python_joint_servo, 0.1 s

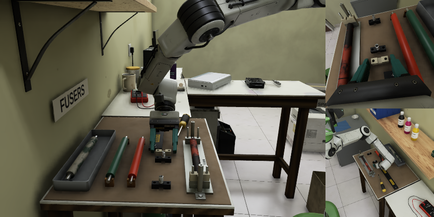R joints -31 79 129 84 -61 -94 22, 749 107 20, -2 73 -68, 100 3 0, 58. Torso joints 424. Base. Camera 698 876 398, 7 -95 -31, -100 -7 0
arm.servo_j([-0.540, 1.387, 2.249, 1.461, -1.064, -1.636, 0.381])
arm.gripper.move(0.058)
torso.move(0.424)
base.move(0.000, 0.000, 0.000)

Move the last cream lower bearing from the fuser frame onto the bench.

arm.servo_j([-0.549, 1.407, 2.239, 1.489, -1.074, -1.650, 0.380])
